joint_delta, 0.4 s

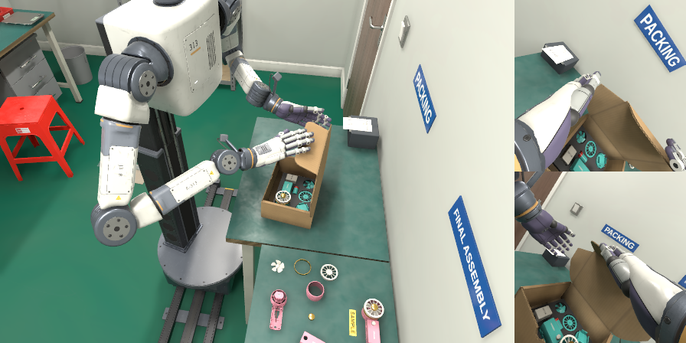R joints 2 40 -51 129 -11 -23 39, 389 5 209, 44 49 -75, 53 53 66, 30, tips 56 104 75, 27 144 96, 5 153 102, -18 145 97, -41 123 86. L joints -22 38 -31 133 -44 -47 161, 417 155 213, 73 -64 -24, -60 -76 24, 29, tips 56 -104 74, 27 -143 97, 4 -153 102, -18 -145 98, -40 -123 85. Torso joints 839. Base. Camera 600 -735 965, -26 63 -73, 92 39 1

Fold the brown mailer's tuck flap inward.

R447497518451482561509501t500500500i500500500r500501498l501499501 L503499499499503499498499t500500501i500499500m500499500r501501501l500500500 B500500500
